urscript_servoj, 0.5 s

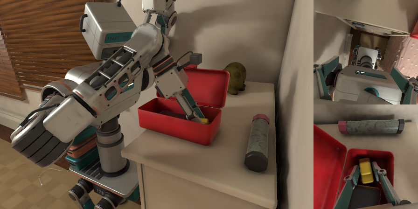R joints 112 42 -62 105 -142 124 2, 639 -222 372, 52 13 -85, 25 -97 0, 41. L joints 166 16 -91 79 -90 149 -164, 336 71 572, 0 0 -100, 0 -100 0, 144. Torso joints 188. Camera 776 -701 635, -47 80 -38, 87 49 -5
servoj([1.9468, 0.7388, -1.0801, 1.8382, -2.4753, 2.1622, 0.0411]) # right
rq_move(183) # right
servoj([2.9042, 0.2741, -1.5885, 1.3821, -1.5706, 2.6060, -2.8707]) # left
rq_move(0) # left
set_torso([0.188])

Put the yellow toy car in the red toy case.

servoj([1.9386, 0.7412, -1.0787, 1.8421, -2.4746, 2.1574, 0.0445]) # right
rq_move(157) # right
